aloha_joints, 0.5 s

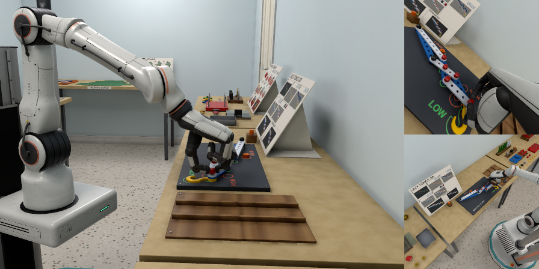R joints -1 -5 120 26 40 -66, 572 100 26, 5 3 -100, 85 53 5, 2, tips 25 49 154, 26 81 156, 9 64 89, -14 61 79, -31 59 72. Torso joints 300. Base. Camera 937 -797 372, -40 89 -24, 91 41 1
[-0.012, -0.083, 2.096, 0.453, 0.691, -1.158, 0.02, 0.025, 0.049, 0.154, 0.026, 0.081, 0.156, 0.009, 0.064, 0.089, -0.014, 0.061, 0.079, -0.031, 0.059, 0.072, 0.300, 0.000, 0.000, 0.000]

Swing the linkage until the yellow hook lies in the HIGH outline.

[-0.011, -0.067, 2.121, 0.501, 0.654, -1.193, 0.00, 0.027, 0.063, 0.148, 0.028, 0.069, 0.150, 0.009, 0.064, 0.089, -0.014, 0.060, 0.080, -0.030, 0.059, 0.073, 0.300, 0.000, 0.000, 0.000]
